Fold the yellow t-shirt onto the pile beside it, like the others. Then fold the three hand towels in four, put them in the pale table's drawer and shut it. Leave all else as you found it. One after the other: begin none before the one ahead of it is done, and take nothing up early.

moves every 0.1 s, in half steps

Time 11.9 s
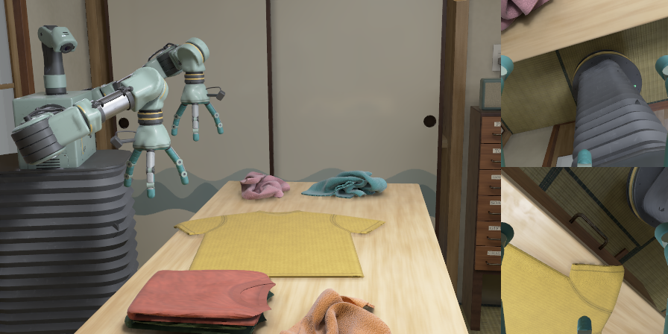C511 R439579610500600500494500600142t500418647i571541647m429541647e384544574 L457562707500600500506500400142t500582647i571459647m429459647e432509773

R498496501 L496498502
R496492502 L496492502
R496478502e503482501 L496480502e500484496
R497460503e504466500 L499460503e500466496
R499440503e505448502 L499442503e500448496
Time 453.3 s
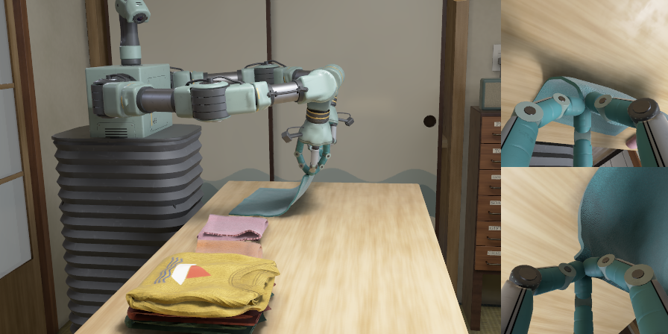C511 R538582649492596528504473596000t500493642i508502643m492503643e474529615 L551582719481596477575499434002t500509645i504493642m493493643e511526782

R495496502499502498500
R490496502 L495496502499502498500
R485496505 L495496502498502496500
R480496505501502497500 L493494503
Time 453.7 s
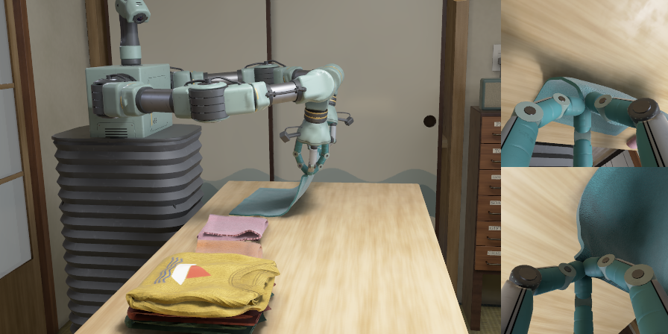C511 R537582649493596527505473596000t500493642i508502643m492503643e473530614 L551582719482596477574498433002t500509645i504493642m493493643e511525783

R476494506500504496500 L493494503498502496500
R474494505 L491494504500504496500
R470494507498504495500 L491492504499504494500
R466494507498504495500 L489492505499504492500
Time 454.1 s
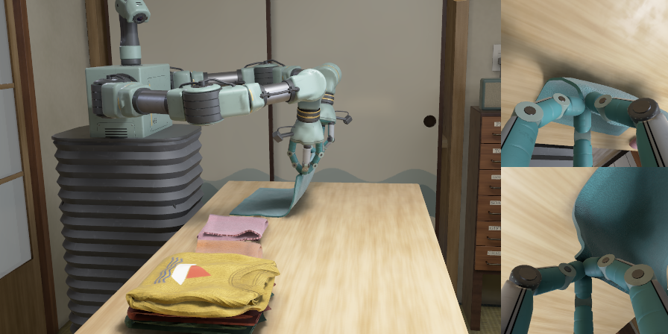C511 R534581650495596527506473596000t500493642i508502643m492503643e470531610 L550581719484596477573496432002t500509645i504493642m493493643e511525785

R461494511499506492500 L485492507497504493500
R458494510499506492500 L482494508497506493500
R457496511499506492500 L477496508498506490500
R455496512498504490500 L472498511497506488500
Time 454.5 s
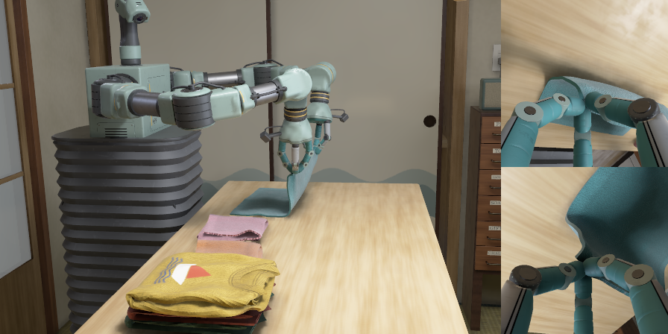C511 R527581652501597526508474596000t500493642i508502643m492503643e465532604 L547581720489596476570491430002t500509645i504493642m493493643e511525790

R456496513497504488500 L465498514497504488500
R456496513497504488500 L457498517497504488500
R456498515496504486500 L453496517496504486500
R456498515499504487500 L451496518496504486500
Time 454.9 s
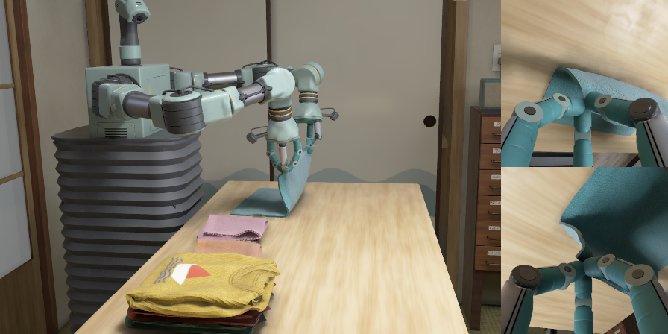C511 R520581654509597524508475597000t500493642i508502643m492503643e459534599 L541581722495597474568484428002t500510645i503494642m493493643e509526798

R458498514498504486500i476489483 L453498517496504486500
R458498514497502488500 L455500516497504488500
R457502513497502488500 L456502513497502488500
R457506513497500488500 L457506513497502488500t500480488
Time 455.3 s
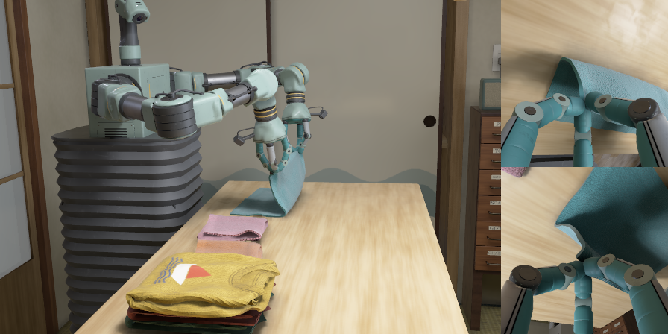C511 R514581656516596522508476597000t500493643i508502643m492503643e455536596 L534581725502596473565478428002t500510645i503494642m493493643e507527805

R459510512497500488500 L457510513497500488500
R459514512497500488500 L459514512497500488500
R459516512497500488500 L459516512495500489500
R459518512497500488500 L462518513495500489500
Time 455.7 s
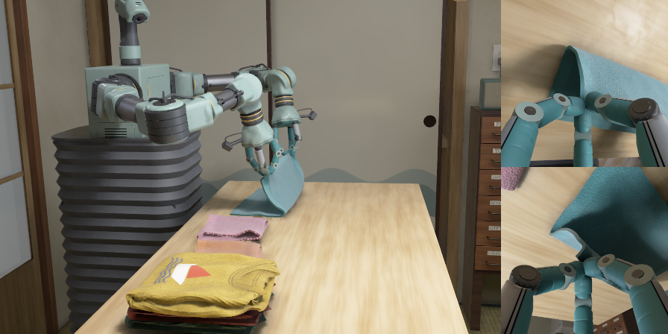C511 R508584658523595520507478597000t500493643i508502643m492503644e450538593 L528584726508595470564472428002t500510645i503494642m493494643e505529811

R461520511497500488500 L462520513495500489500
R465520509495500489500 L464520512498500490500
R467522509496500491500 L466522511498500490500
R467524510497500493500 L467524510499500492500
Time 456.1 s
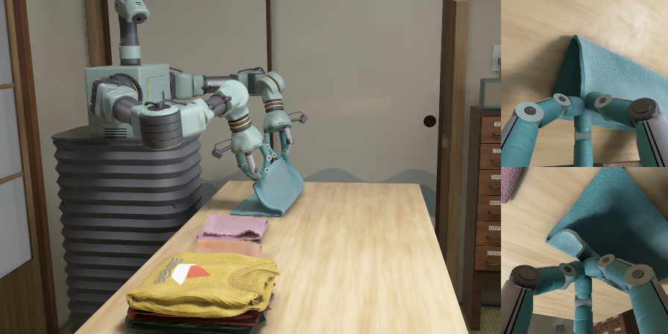C511 R502588659529594518505480598000t500493643i508502643m492503644e447541591 L522587728514594469562467429002t500510645i503494642m493494643e503532815

R469526510499500492500 L469528510499500492500
R469528510499500492500 L469528510499500492500
R469530510499500492500 L471530509499500492500
R469530510497500493500 L471530509497500493500
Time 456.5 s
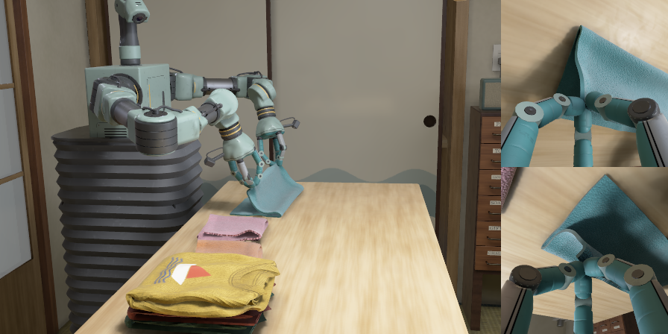C511 R498593661533593517504480598000t500493643i508502643m492503644e444544590 L518593729519593468560463429002t500510645i503494642m493494643e501536818

R471530509498500495500 L473530508497500493500
R475530507498500495500 L473532508498500495500
R478530505499500494500 L477530508499500494500
R478530505499500494500 L479530507
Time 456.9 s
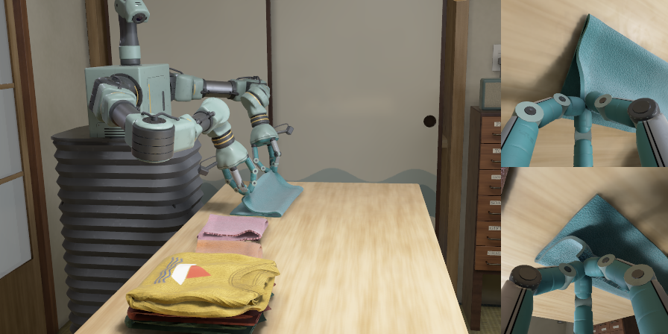C511 R494598662536592516504481598000t500493643i508502643m492503644e442548590 L514598730522592467559461430002t500510645i503494642m493494643e500540820

R482526504 L483526506498500496500
R483522506498500496500 L483522506498500496500
R486518504498500496500 L485518505498500496500
R487516506 L489516505
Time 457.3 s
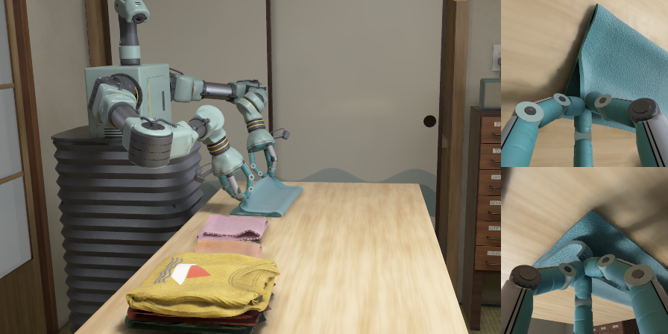C511 R491602663538591516503482598000t500493643i508502643m492503644e441551589 L511602731524591466558459430002t500510645i503494642m493494643e499543821

R488512503 L491512504
R492508501499500498500 L492510501499500498500
R494504501
hold
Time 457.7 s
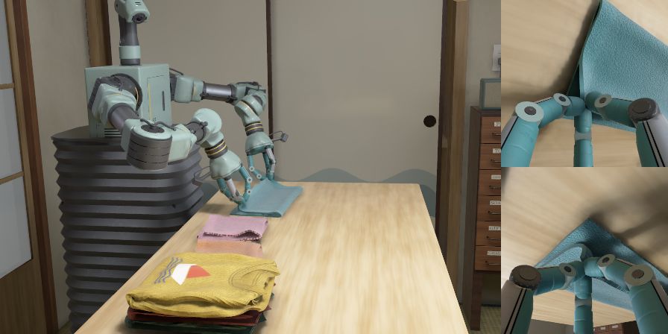C511 R490604663539591515503482598000t500493643i508502643m492503644e440553590 L511604731524591466558458430002t500510645i503494642m493494643e498545821

hold
R498498501
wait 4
R499498503
hold
hold
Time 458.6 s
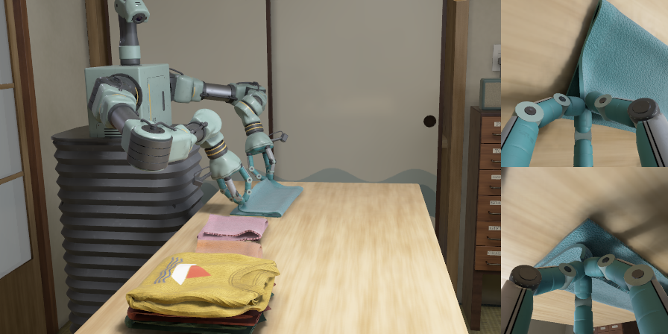C511 R491604663539591515503482598000t500493643i508502643m492503644e440553590 L511604731524591466558458430002t500510645i503494642m493494643e498545821

hold
R496500502501500502500 L496500502501500502500
R494502501502500505500 L496502502502500504500
R490504502502500510500 L493506503503500507500
R489504500503500512500 L492508501504500509500
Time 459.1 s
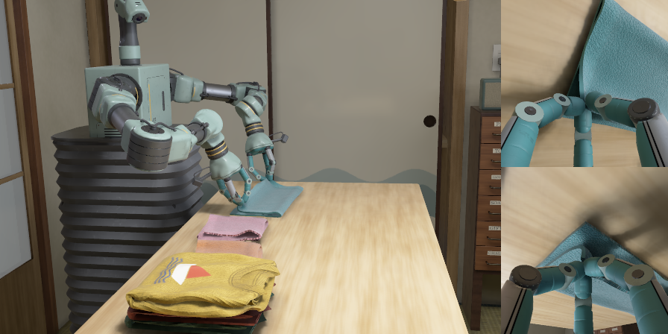C511 R490605663536592516504481598000t500493643i508502643m492503644e440553590 L510605731522592467559460430002t500510645i503494642m493494643e499545821

R486506502504498514500 L490508502502500510500
R487506501504498514500 L490508502502500510500
R487508501504500514500 L491508504501500508500
R490506502503500512500 L493506503503500507500
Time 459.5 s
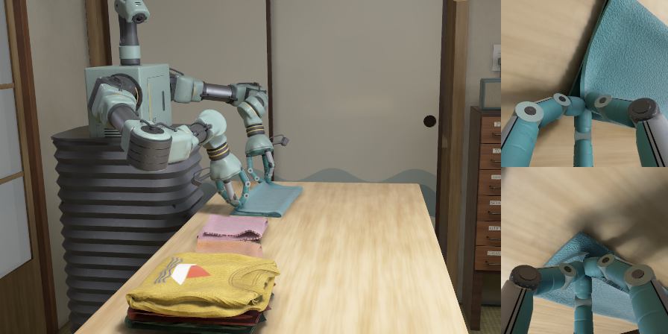C511 R488606663530594518504479598000t500493643i508502643m492503644e440553590 L509606732518593468561464429002t500510645i503494642m493494643e499546821

L495504502
R495500502
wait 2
Rt500512493i479491486m520490486 Lt500482489i486512488m519513486
R496496500t500500499i492498495m507497495 L496496502t500495496i498505497m506506495
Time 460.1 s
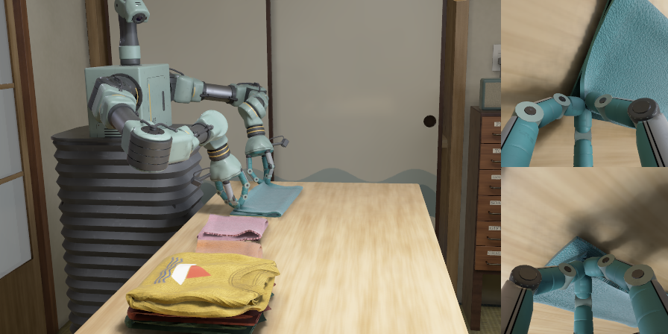C511 R487607664526594519505479598000t500493643i509502644m492503644e440553590 L508607732516594469561466429002t500510645i503494642m493494643e499546820

R496496500501500502500t500487503i507507502m492506502 L495496502499502503500t500510501i513496503m491497502
R493496499t500482504i513511503m487510503 L494496505t500515501i518493504m486494503
R494496501502500504500t500484504i514512503m486510503 L494496505t500515502i520492505m485492504
R494496501i509506502m491506502 L494496505501500502500t500508501i510496502m491495502
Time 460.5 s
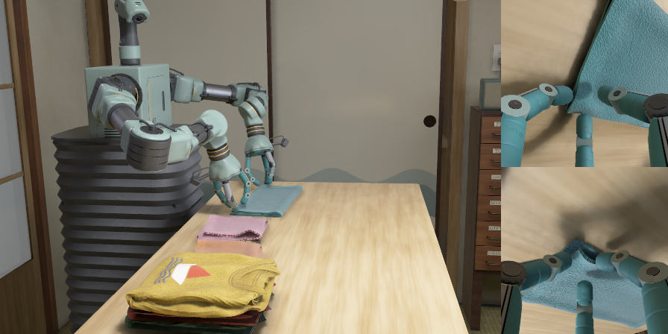C511 R486607664525595520505478597032t500476647i520512646m480512647e440553589 L508607732514594468561467428033t500525647i521488646m480488646e499546821

R492496501500500504500t500498500m497502500 L493496503502500504500t500502501i503499501m497498501
R494496501500500504500i500499500e504492500 L495494502t500499500
R494496501e504490500 L495494502
R494494501502500504500 L495494502501500502500
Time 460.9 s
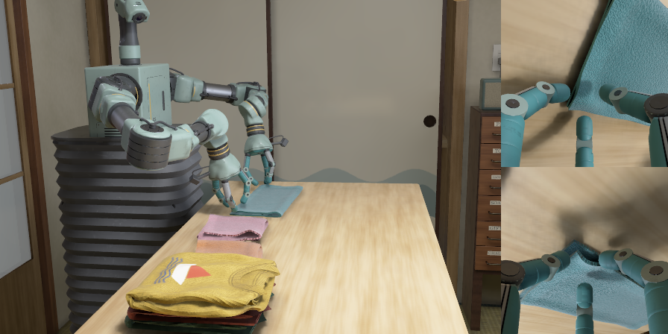C511 R485606664523595520506478597034t500475646i522512647m478513646e440552589 L507606733513594469562468428034t500525647i522488647m478487647e499545821

L494496505
R494496501
hold
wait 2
R496490502t500495500i504503500m496502500 L496488502t500505500i504497500m496498500
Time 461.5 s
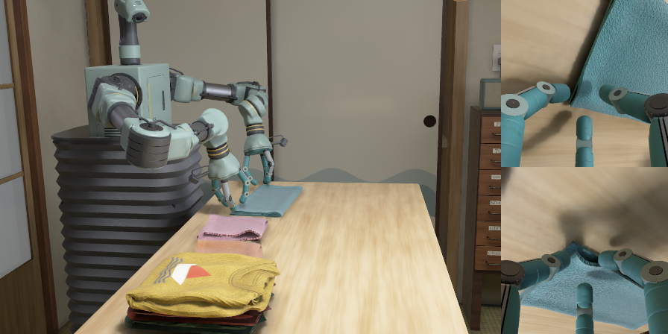C511 R485606664522595521506477597034t500475646i522512647m478513646e440552589 L506606733512594470562469428034t500525647i522488647m478487647e498545821

R494480501 L495478502
R492464501 L493464503
R493456503498500501500t500497500i503502500m496502500 L494456505501498502500t500502500i503499500m497498500
R496452511494494501500t500491500i509505500m491505500 L499454507503492507500t500509500i509495500m491495500
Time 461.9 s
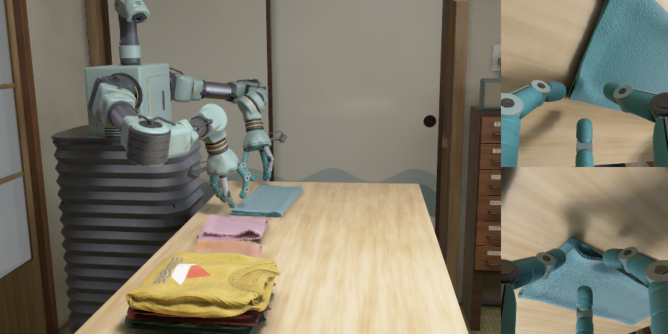C511 R484602664522595521506478597044t500470647i526515647m474515646e440549589 L506602734512595470562469428044t500530647i526485647m474485647e499542822

R501456522487488501500t500491500 L508456507506484513500
R509460544483484501500 L523460507507478516500
R516464565481482502500 L538464507509474520500i502499500
R521468585479480503500 L549468506509472520500
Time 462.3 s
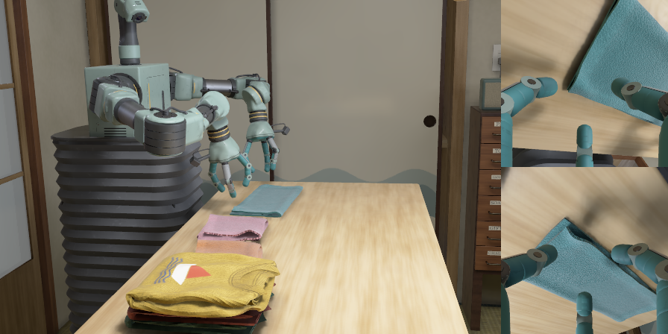C511 R485595669520597515499485599062t500461647i534519647m466519646e452545594 L508595735507596474572477434062t500539647i534480647m466481647e500538820

R524472597479480503500 L555474506512472521500
R524478601479478503500 L554478504512472521500
R525484599481480502500 L553484500511472519500
R521492591484482503500 L547490496509476516500
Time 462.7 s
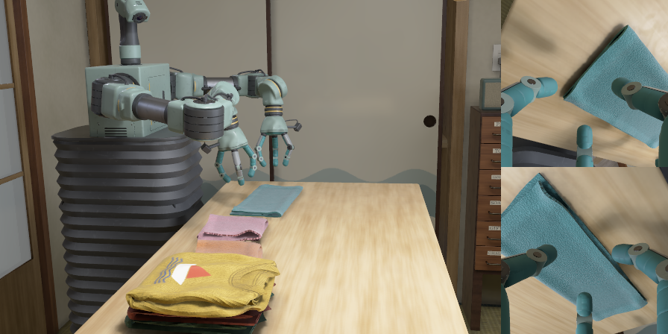C511 R490592685517598505487497599062t500461647i534520647m466520646e472540612 L518592736499598481584491446062t500539647i534481647m466480647e503534815

R521498585486484504500 L541498493508478512500
R522504582487486506500 L536504488506480508500
R521506580488486508500 L535506484505482506500
R522510582490486507500 L533510481504482505500
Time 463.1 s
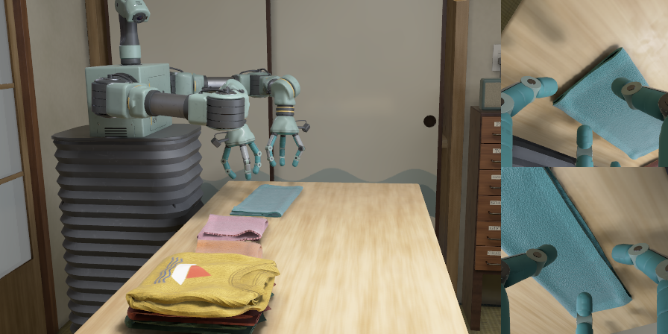C511 R494593698513599498479504598062t500461647i534520647m466520646e483537630 L524592734494599484590498456062t500539647i534481647m466480647e505533810

R523512580490486507500 L533512481504482505500
R523514580490486507500 L532514479506482504500
R523514580490486507500 L531514477507482506500
R522514578490486507500 L529514476507482506500
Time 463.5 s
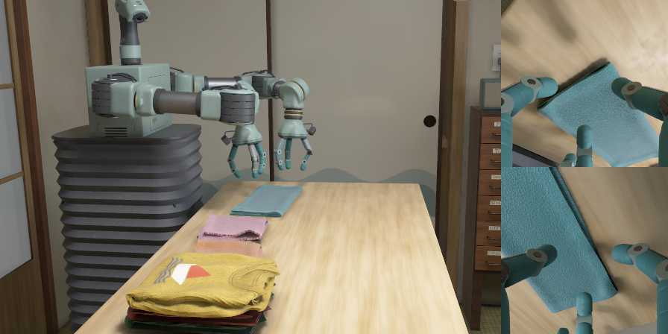C511 R498595712509599493471509595062t500461647i534520647m466520646e489536646 L530595731493599487594502465062t500539647i534481647m466480647e507534804

R520514574492486506500 L528514479504482505500
R519512566492488506500 L525512482504484505500
R515510557494490505500 L521510484503488503500
R511508543495492502500 L517506488503490503500
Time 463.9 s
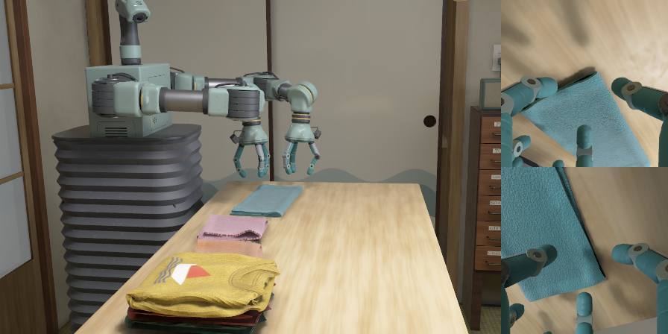C511 R501598723506599488463513592062t500461647i534520647m466520646e492535660 L535597728491599489596506475062t500539647i534481647m466480647e509535797

R508504532496494502500 L511504491
L504500494501496502500
L500498496500498500500
R498498501
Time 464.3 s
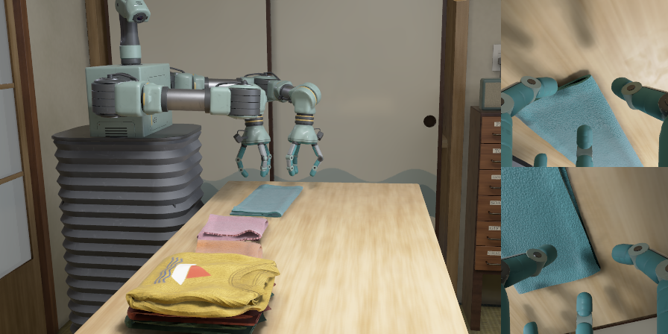C511 R503598727505599487461514591062t500461647i534520647m466520646e492535666 L537598727490599489597508477062t500539647i534481647m466480647e510536795

hold
L497498499
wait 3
R497498497 L497496497
hold
hold
L497498497
hold
hold
R500500500 L496500495
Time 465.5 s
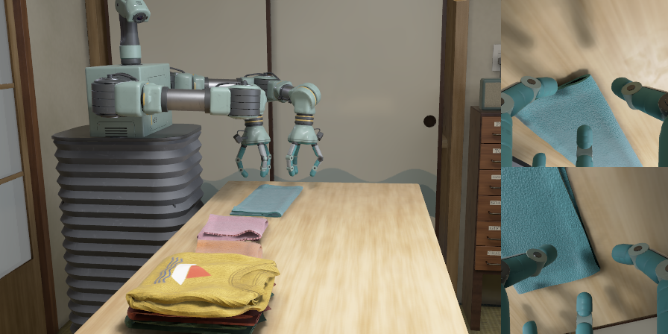C511 R503599727505599487461514591062t500461647i534520647m466520646e492535666 L537598726490599489597507478062t500539647i534481647m466480647e510536795

R502502504503502501500 L494504492502500499500
R503508507 L491508484504500498500
R506512513504502500500 L486512480505500496500
R506516513504502500500 L486516480505500496500
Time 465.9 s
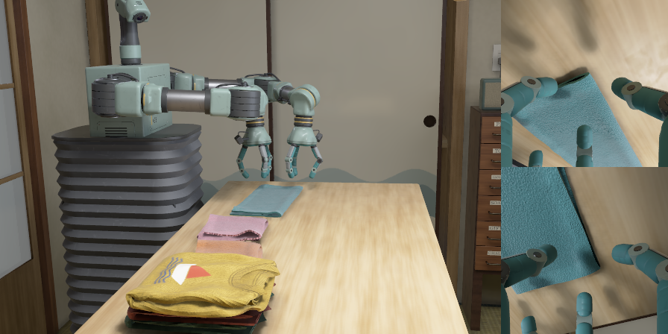C511 R503600728505599488462513591062t500461647i534520647m466520646e492536666 L536600725491599490597507478062t500539647i534481647m466480647e510536793

R507518510505502502500 L488518483505500496500
R502520505 L491520489
R501522502 L494522492
R500524500 L496526495
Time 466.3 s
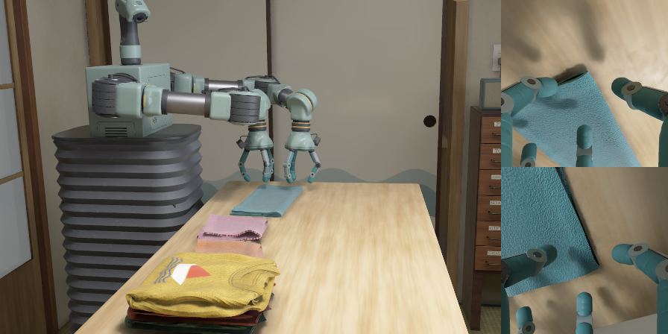C511 R504603730504599490462510592062t500461647i534520647m466520646e492540667 L534603723493599493597506478062t500539647i534481647m466480647e510538791

R499526498 L497526497
R499522498 L497522497
R499518498 L497516497
hold
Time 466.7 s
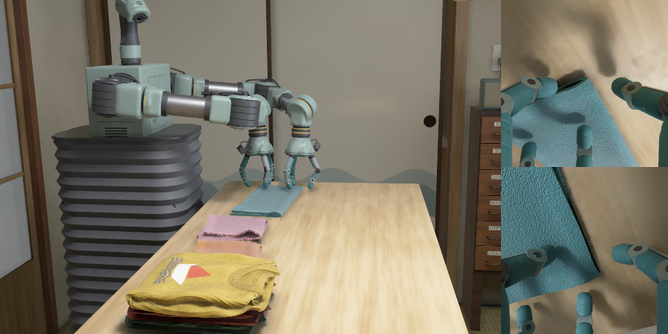C511 R505607730504599490462510592062t500461647i534520647m466520646e491543667 L534607722493599493597506478062t500539647i534481647m466480647e510541791

L497504499
R497498499
hold
hold
R497498499
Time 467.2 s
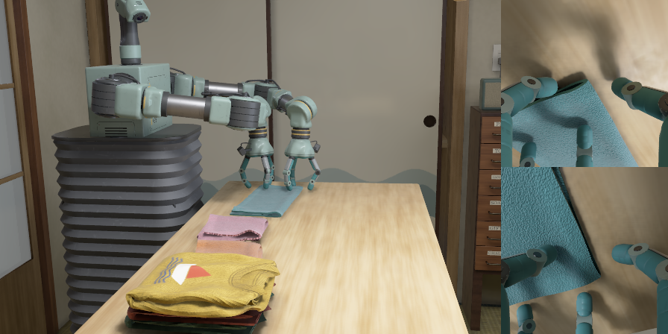C511 R505608730504599490462510592062t500461647i534520647m466520646e491543667 L534609722493599493597506478062t500539647i534481647m466480647e510541791

R497502499 L497502499
R497506499499502498500 L497508499499500498500
L497512499
R497500499 L497510499
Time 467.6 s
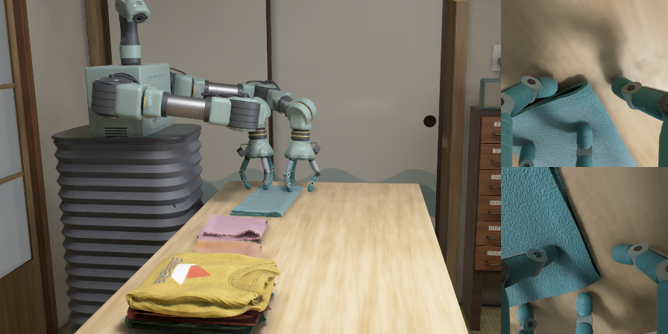C511 R505609730504599490463511592062t500461647i534520647m466520646e491544667 L534610722493599492597505478062t500539647i534480647m466480647e510542791

L497506497
R498498496
R498500496 L497504497
L497502499
